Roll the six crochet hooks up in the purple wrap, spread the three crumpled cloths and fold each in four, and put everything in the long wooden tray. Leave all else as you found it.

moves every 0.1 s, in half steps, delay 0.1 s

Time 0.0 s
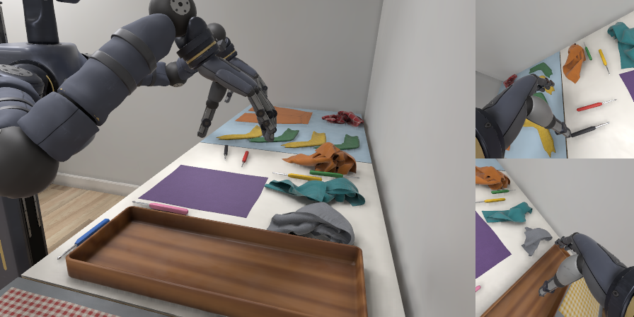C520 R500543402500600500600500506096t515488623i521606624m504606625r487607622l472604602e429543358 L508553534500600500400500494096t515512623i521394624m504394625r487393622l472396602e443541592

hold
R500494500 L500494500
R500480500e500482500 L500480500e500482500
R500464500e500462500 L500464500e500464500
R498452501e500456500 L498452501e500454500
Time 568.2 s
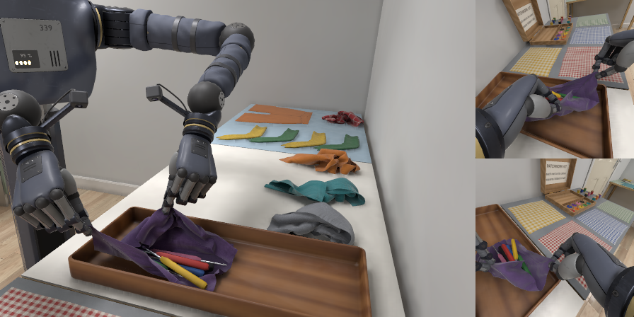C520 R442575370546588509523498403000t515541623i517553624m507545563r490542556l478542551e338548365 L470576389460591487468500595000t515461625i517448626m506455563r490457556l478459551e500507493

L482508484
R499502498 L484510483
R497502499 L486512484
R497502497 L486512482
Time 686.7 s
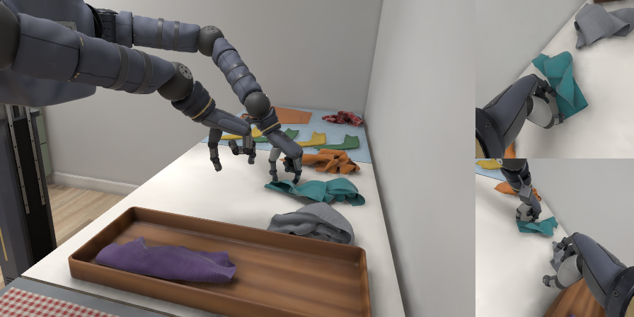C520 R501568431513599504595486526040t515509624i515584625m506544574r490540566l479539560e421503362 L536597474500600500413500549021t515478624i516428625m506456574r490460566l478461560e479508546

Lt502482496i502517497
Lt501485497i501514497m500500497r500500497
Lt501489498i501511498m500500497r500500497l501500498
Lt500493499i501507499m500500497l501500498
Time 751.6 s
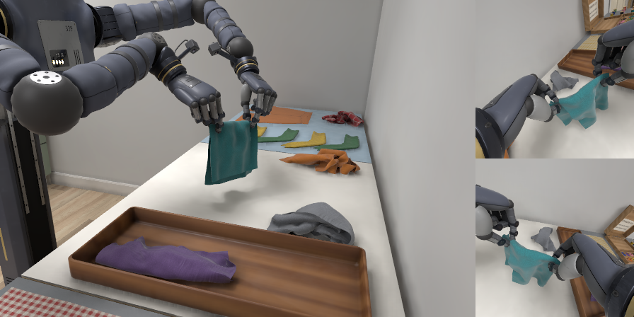C520 R489553443530595513573486433000t516540623i516555624m506545563r490543556l478542551e430528379 L510554464487595471435514574000t515461623i517445624m507455563r490457556l478458551e471483565

hold
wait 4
B500500493
B500500477
L498500496 B500500459
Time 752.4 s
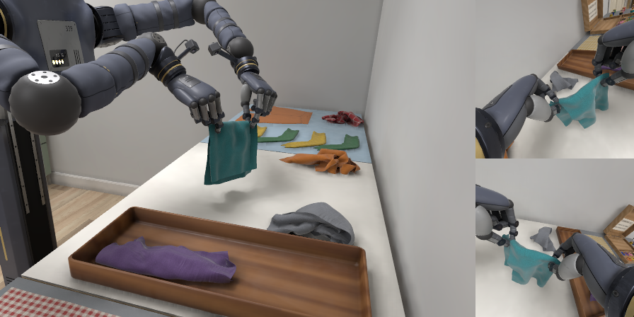C520 R488552440530595512571486431000t516540623i516555624m506545563r490543556l478542551e427528378 L510554460486595471437514576000t515461623i517445624m507455563r490457556l478458551e474483562

R499500494 B500500451
B500500455
B500500469
hold
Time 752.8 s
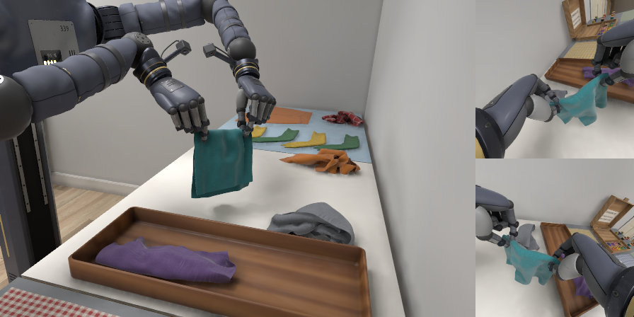C520 R481553423532594508562486422000t516540623i516555624m506545563r490543556l478542551e413528370 L505554440482595473447514584000t515461623i517445624m507455563r490457556l478458551e483483547

R501498508 L503500507
L502500505
R500500500
hold
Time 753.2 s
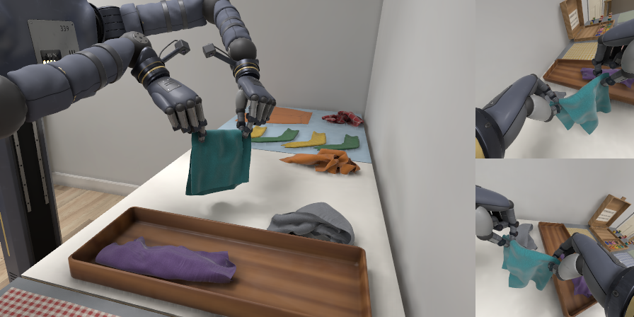C520 R481552424532595508562486423000t516540623i516555624m506545563r490543556l478542551e413528371 L505554441483595473447514584000t515461623i517445624m507455563r490457556l478458551e483484547

hold
hold
hold
hold
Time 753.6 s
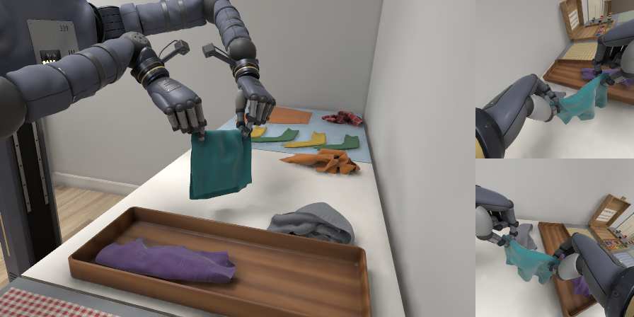C520 R481552424532595508562486423000t516540623i516555624m506545563r490543556l478542551e413528371 L505554441483595473447514584000t515461623i517445624m507455563r490457556l478458551e483484547

hold
hold
R500498500e503504501 L500498500e499506503
Re504510500 Le498512505
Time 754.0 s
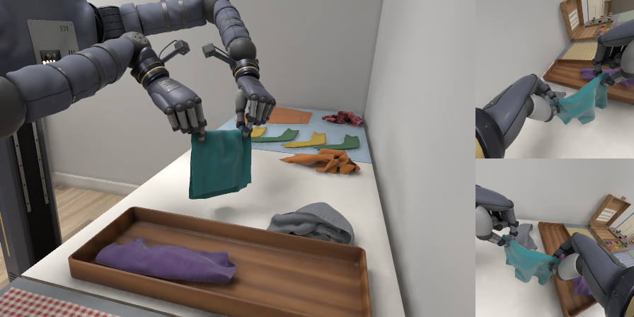C520 R481552424532595508562486423000t516540623i516555624m506545563r490543556l478542551e413528371 L505554441483595473447514584000t515461623i517445624m507455563r490457556l478458551e483484547

Re507514501 Le496518506
Re509514500 Le494520507
Re509516500 Le494522507
Re510518502 Le494524507
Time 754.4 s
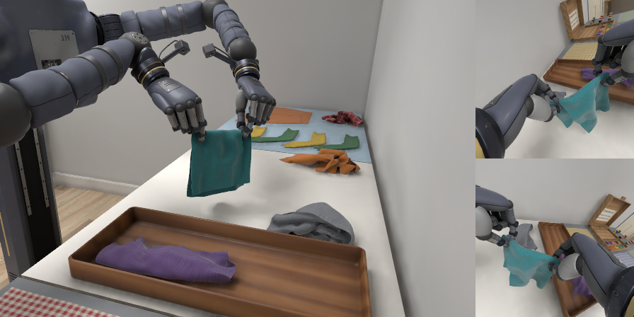C520 R481552424532595508562486423000t516540623i516555624m506545563r490543556l478542551e415532371 L506554441483595473447514584000t515461623i517445624m507455563r490457556l478458551e482488549

Re510518502 Le494526507
Re510518502 Le494528507
Re510518502 Le494528507
Re510520502 Le493526505
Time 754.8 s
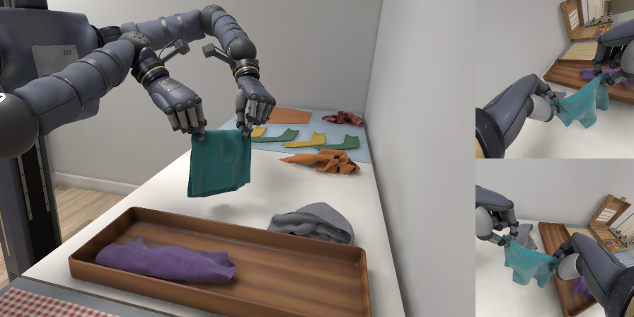C520 R481552424532595508562486423000t516540623i516555624m506545563r490543556l478542551e417536371 L505554441483595473447514584000t515461623i517445624m507455563r490457556l478458551e481494550

Re508518503 Le495524504
Re508514503 Le497522503
Re505510502 Le497518503
Re505510502 L500502500e496514502
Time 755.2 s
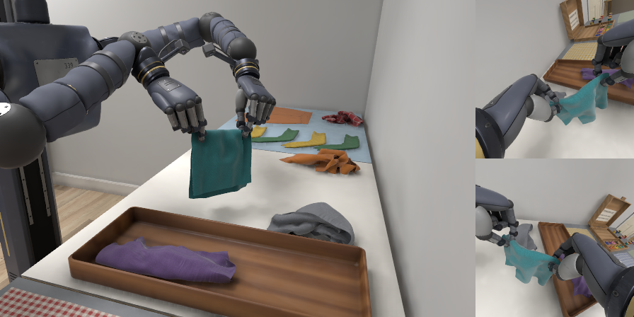C520 R481552424532595508562486423000t516540623i516555624m506545563r490543556l478542551e418539372 L505554441483595473447514584000t515461623i517445624m507455563r490457556l478458551e480499551

R500502500 Le498510501
hold
hold
R498500501
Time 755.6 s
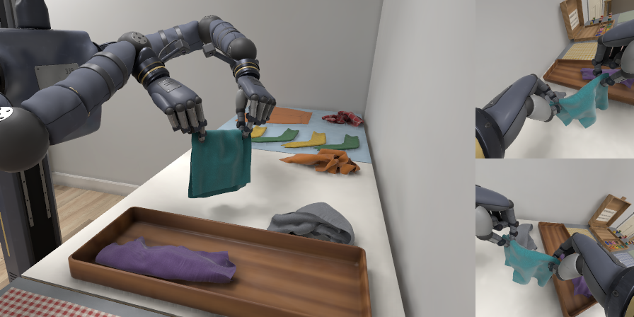C520 R481552424532595508562486423000t516540623i516555624m506545563r490543556l478542551e419540372 L505554441483595473447514584000t515461623i517445624m507455563r490457556l478458551e479500551

hold
hold
hold
hold
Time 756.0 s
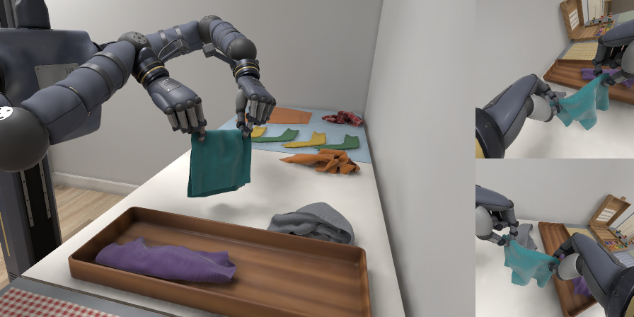C520 R481552424532595508562486423000t516540623i516555624m506545563r490543556l478542551e419540372 L506554441483595473447514584000t515461623i517445624m507455563r490457556l478458551e479500551

hold
hold
hold
hold
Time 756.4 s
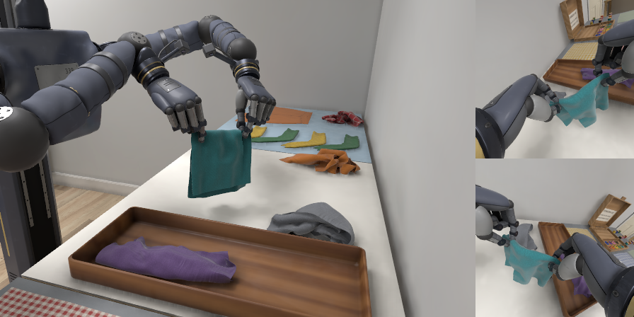C520 R481552424532595508562486423000t516540623i516555624m506545563r490543556l478542551e419540372 L506554441483595473447514584000t515461623i517445624m507455563r490457556l478458551e479500551

hold
R508494464499492498500e471478463 L504494474497492499500
R517488429496482495500e443468435 L507488447495486498500
R521484412498478495500e431480432 L508484433495484498500
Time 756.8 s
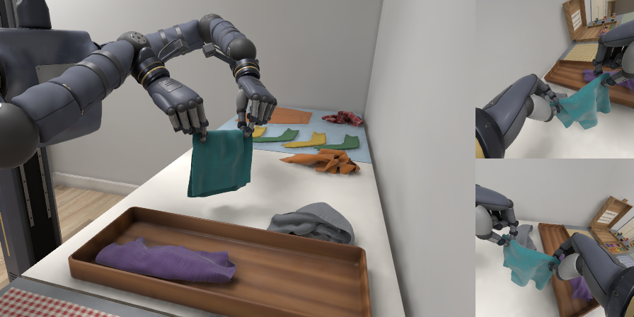C520 R483551417532594508566484427000t516540623i516555624m506545563r490543556l478542551e413537365 L507553436485594470443516580000t515461623i517445624m507455563r490457556l478458551e480497546

R522486416498480495500 L510486434494482496500
R525488423497480493500 L516488441494482496500
R528490429495480493500e445516465 L517492444494484496500
R530492428495482493500 L517492444493486494500
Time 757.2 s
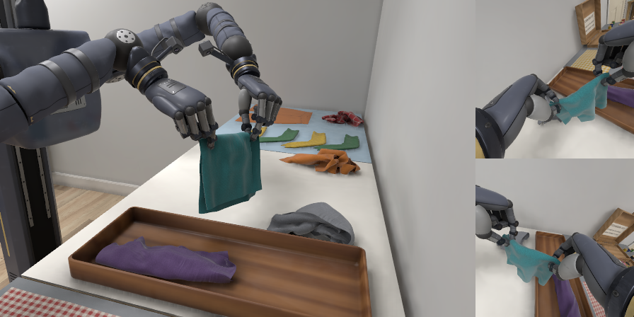C520 R489548398535593511577479440000t516540623i516555624m506545563r490543556l478542551e400537355 L510550420492593464433521571000t515461623i517445624m507455563r490457556l478458551e480491532

R532496429497482493500 L517494444493486494500
R534496433496482491500 L521494447493486494500
R536498438496484491500 L522496451493486494500e496498447
R539498439496484491500 L525498452494486492500
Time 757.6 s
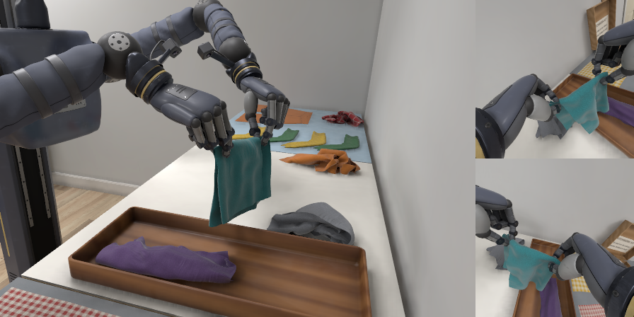C520 R496548386538592513583473450000t516540623i516555624m506545563r490543556l478542551e393539351 L514549410499592460428527564000t515461623i517445624m507455563r490457556l478458551e479490520

R541500438496482491500 L527502451494486492500
R545502439496482491500 L528504450492486492500
R548504440495482489500 L531502451492486492500
R549504443495482489500 L532502453493486490500
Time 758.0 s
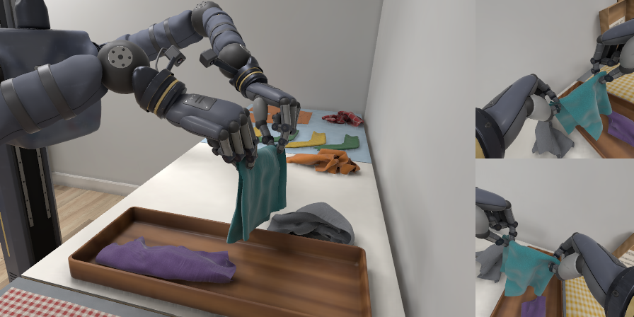C520 R506548372542589516587466463000t516540623i516555624m506545563r490543556l478542551e392540351 L521550399508589456423534554000t514461623i517445624m507455563r490457556l478458551e480495509

R550504445495484489500e516496506 L532504453493486490500e506544454
R551506447495486489500 L535506456493488490500
R551508451497488488500 L539508459494490492500
R550508459498490490500 L539508463494492492500i502513495
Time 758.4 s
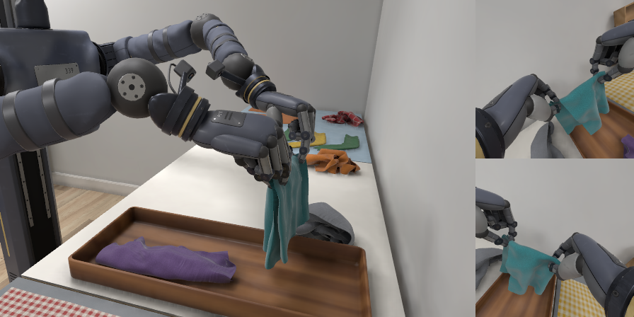C520 R518549360547586519587458474000t516540623i516555624m506545563r490543556l478542551e397539354 L529551389518587453421541546000t514460623i517445624m507455563r490457556l478458551e480503499

R549506463496492491500 L538508468496492491500
R550508469496496491500 L538510472496494491500
R547514473497498493500 L540512476497496493500
R545518474497498493500 L542518477495496493500
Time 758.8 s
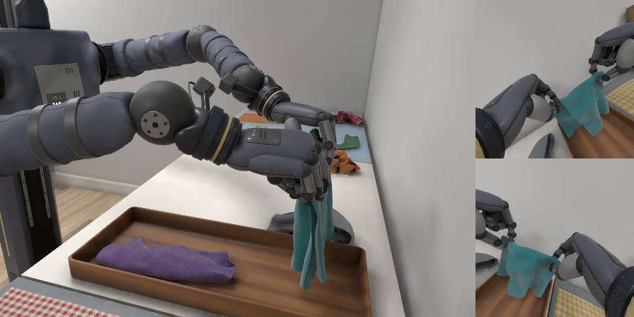C520 R529552353551584519586453478000t516540623i516555624m506545563r490543556l478542551e407540360 L538553382525584452422547541000t514460623i517445624m507455563r490457556l478458551e478511490

R546522475497498493500 L542522477495496493500
R545526478498500495500 L541526480498498495500
R542526482498500496500 L538524483498498495500e476560456
R526518491 L525516491e484544468
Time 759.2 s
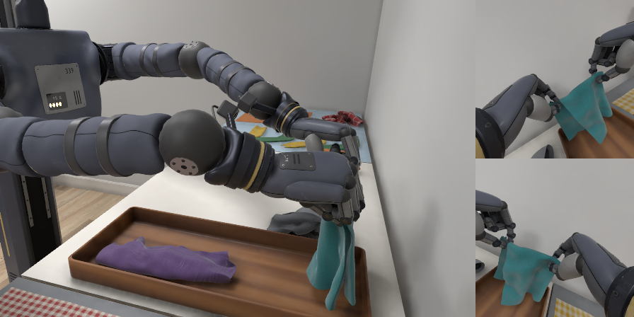C520 R539557348554582519584449480000t516540623i516555624m506545563r490543556l478542551e419537372 L547558378529582451423551539000t514460623i517445624m507455563r490457556l478458551e473522480

R508508499
hold
L497498499
hold
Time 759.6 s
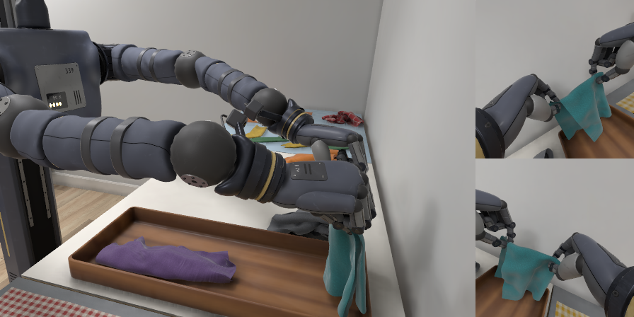C520 R540558348554582519584449480000t516540623i516555624m506545563r490543556l478542551e421536374 L548559378530581450423552538000t514460623i517445624m507455563r490457556l478458551e472524478

hold
hold
hold
hold
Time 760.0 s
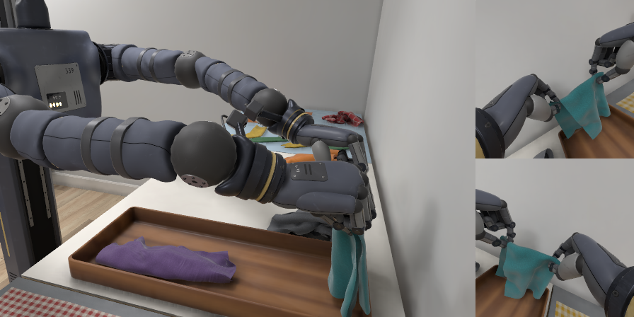C520 R540558348554582519584449480000t516540623i516555624m506545563r490543556l478542551e421536374 L548559378530581450423552538000t514460623i517445624m507455563r490457556l478458551e472524478

hold
hold
hold
hold
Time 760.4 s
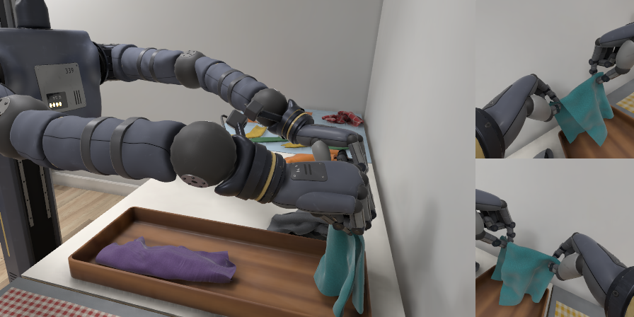C520 R540558348554582519584449480000t516540623i516555624m506545563r490543556l478542551e421536374 L548559378530581450423552538000t514460623i517445624m507455563r490457556l478458551e472524478

hold
hold
hold
hold
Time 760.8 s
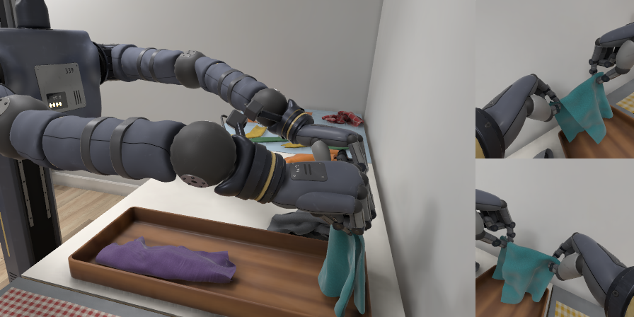C520 R540558348554582519584449480000t516540623i516555624m506545563r490543556l478542551e421536374 L548559378530581450423552538000t514460623i517445624m507455563r490457556l478458551e472524478

hold
hold
hold
hold
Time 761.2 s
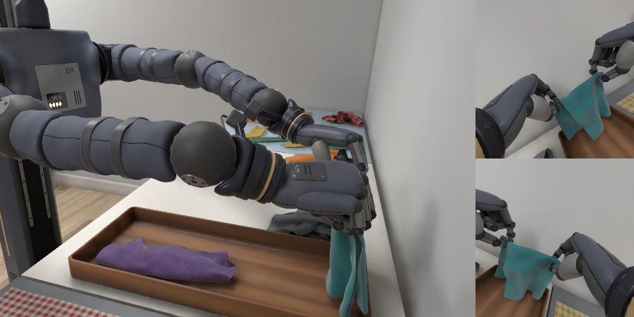C520 R540558348554582519584449480000t516540623i516555624m506545563r490543556l478542551e421536374 L548559378530581450423552538000t514460623i517445624m507455563r490457556l478458551e472524478

hold
hold
hold
hold
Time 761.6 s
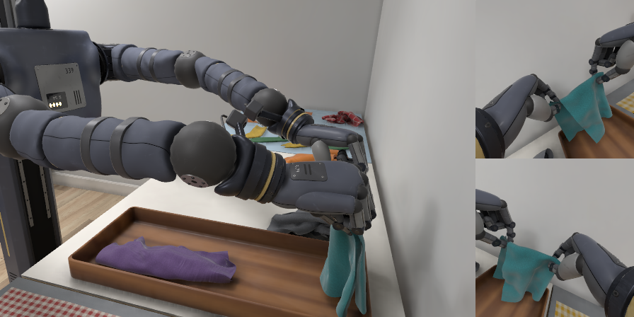C520 R540558348554582519584449480000t516540623i516555624m506545563r490543556l478542551e421536374 L548559378530581450423552538000t514460623i517445624m507455563r490457556l478458551e472524478

hold
hold
hold
hold
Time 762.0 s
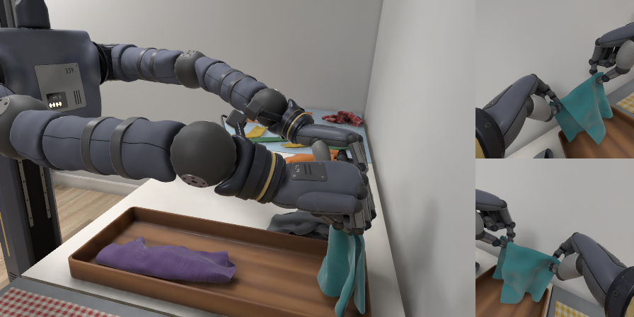C520 R540558348554582519584449480000t516540623i516555624m506545563r490543556l478542551e421536374 L548559378530581450423552538000t514460623i517445624m507455563r490457556l478458551e472524478

hold
hold
hold
hold
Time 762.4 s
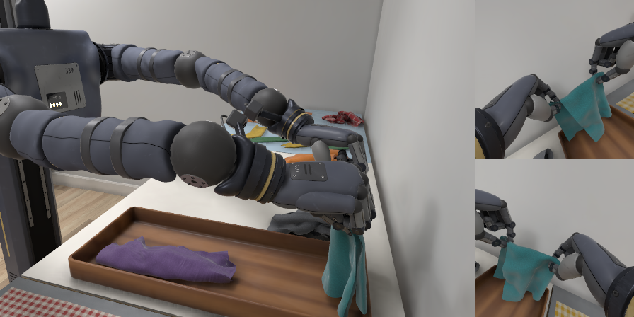C520 R540558348554582519584449480000t516540623i516555624m506545563r490543556l478542551e421536374 L548559378530581450423552538000t514460623i517445624m507455563r490457556l478458551e472524478

hold
R505506507 L505504507
R507514512 L507510512501500502500
R507516512501500502500 L507514512
